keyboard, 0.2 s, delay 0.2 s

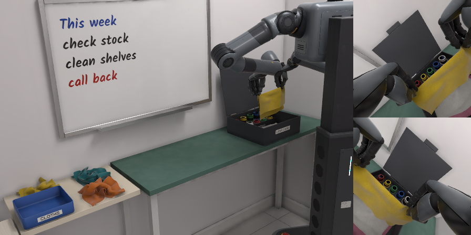R 569 471 1966, 0 100 -1, -67 1 74, 0, tips 16 37 123, 24 52 125, 6 50 126, -13 48 121. L 417 475 1857, 1 100 1, 47 0 -88, 0, tips 16 -42 121, 24 -48 124, 6 -45 124, -13 -48 121. Base. Camera 740, -1 30 95, 100 5 0

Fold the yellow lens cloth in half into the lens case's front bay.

R> a1
